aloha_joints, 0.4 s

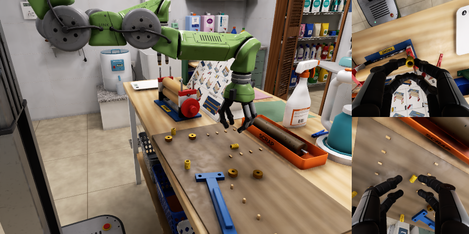R joints 9 21 56 9 32 -103 87, 605 -282 91, -1 0 -100, 44 -90 0, 32, tips 19 -24 147, 18 24 147, -18 24 147, -18 -24 147. L joints 8 -4 86 25 129 137 10, 542 260 219, 0 -1 -100, 34 94 -1, 11, tips 18 12 146, 18 -15 146, -18 -6 146, -18 4 146. Torso joints 842. Base. Camera 147 -877 443, 34 85 -40, 93 -38 -1
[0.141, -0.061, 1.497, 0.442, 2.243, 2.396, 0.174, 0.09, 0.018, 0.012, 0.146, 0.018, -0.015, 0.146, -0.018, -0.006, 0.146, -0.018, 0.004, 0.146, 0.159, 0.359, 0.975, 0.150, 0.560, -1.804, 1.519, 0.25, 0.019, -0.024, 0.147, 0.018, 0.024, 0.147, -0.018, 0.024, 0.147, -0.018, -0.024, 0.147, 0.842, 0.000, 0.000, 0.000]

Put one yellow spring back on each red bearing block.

[0.137, -0.063, 1.501, 0.441, 2.237, 2.399, 0.175, 0.00, 0.018, 0.001, 0.141, 0.018, 0.003, 0.138, -0.018, 0.011, 0.136, -0.018, -0.014, 0.136, 0.178, 0.498, 0.810, 0.089, 0.505, -1.675, 1.834, 0.25, 0.019, -0.024, 0.147, 0.018, 0.024, 0.147, -0.018, 0.025, 0.147, -0.018, -0.024, 0.147, 0.842, 0.000, 0.000, 0.000]
